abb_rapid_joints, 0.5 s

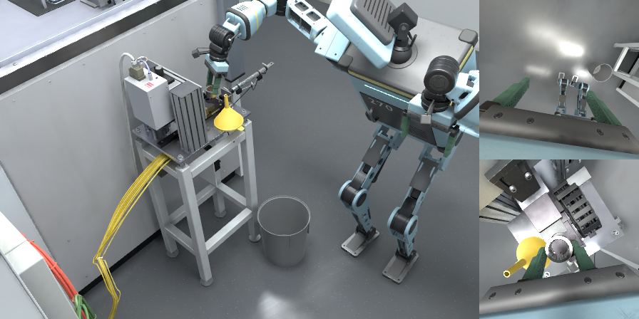R joints 79 112 -51 108 -83 66 -157, 381 -620 911, 29 -10 -95, -36 -93 -1, 49. L joints 150 49 -74 112 -57 115 -107, 392 232 1106, 0 0 -100, 0 -100 0, 110. Torso joints 319. Camera 1387 599 1986, -49 -54 -68, -69 72 -8
T_ROB_R: MoveAbsJ [79.1,112.4,-51.0,107.6,-82.5,66.4,-157.0], vmax, fine, tool0;
T_ROB_R: g_MoveTo 49.5;
T_ROB_L: MoveAbsJ [149.7,49.0,-73.7,111.8,-57.0,115.2,-106.8], vmax, fine, tool0;
T_ROB_L: g_MoveTo 110.0;
Set_torso [319.5];

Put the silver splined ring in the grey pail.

T_ROB_R: MoveAbsJ [75.9,113.7,-42.4,110.8,-77.8,79.1,-141.2], vmax, fine, tool0;
T_ROB_R: g_MoveTo 39.6;
